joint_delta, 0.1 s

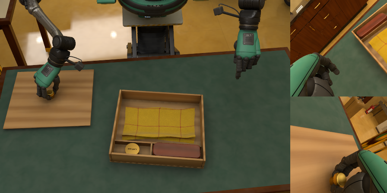R joints 100 85 -93 121 -131 85 -98, 485 -422 29, -8 -8 -99, 70 -71 0, 11, tips 15 35 123, 24 62 124, 5 60 124, -10 40 59, -21 40 54. L joints 123 70 -90 114 81 -75 38, 543 253 196, -1 1 -100, -99 14 1, 38, tips 15 -10 124, 15 -83 125, 6 -43 74, -10 -41 66, -21 -39 60. Torso joints 156. Base. Camera 1313 -103 1008, -63 3 -78, 5 100 0

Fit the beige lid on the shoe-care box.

R502500502501501502499489t501514496i498491497m500494498r500500499l500501498 L500501500501500500500499t500500500i500500500m500500500l500500500 B500500500
